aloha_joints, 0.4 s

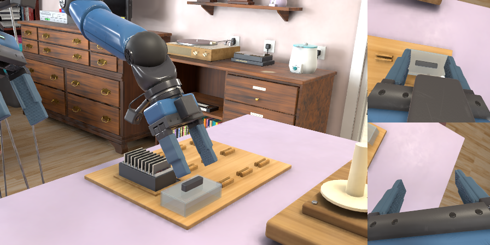R joints 3 6 111 2 -81 146, 585 -229 207, 59 2 -81, 44 -85 30, 94. L joints -19 32 50 -12 -48 20, 712 30 86, 57 -4 -82, -8 -100 0, 66. Torso joints 793. Camera 1096 -549 378, -56 78 -30, 81 59 4
[-0.336, 0.562, 0.871, -0.202, -0.846, 0.347, 0.71, 0.044, 0.102, 1.930, 0.041, -1.406, 2.541, 1.00, 0.793]

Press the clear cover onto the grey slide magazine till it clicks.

[-0.336, 0.602, 0.707, -0.229, -0.725, 0.384, 0.46, 0.044, 0.102, 1.932, 0.041, -1.407, 2.541, 1.00, 0.793]
